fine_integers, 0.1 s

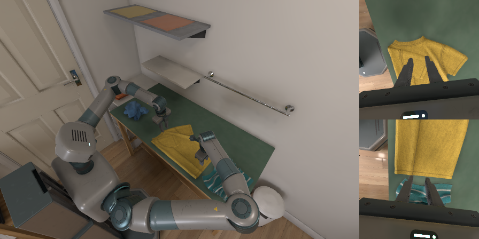R 546 -299 109, 11 0 -99, 99 -1 11, 35. L 569 64 107, 10 1 -99, 99 0 10, 35. Base. Camera 75 -496 995, 52 44 -73, 66 -75 2
54643,-29867,10944,21745,21556,1251,3501,56934,6419,10733,21755,21680,1174,3502,0,0,0

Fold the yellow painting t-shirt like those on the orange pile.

57824,-29815,10043,21922,21729,928,3501,61472,4838,9851,21859,21784,799,3502,-24,3,-4
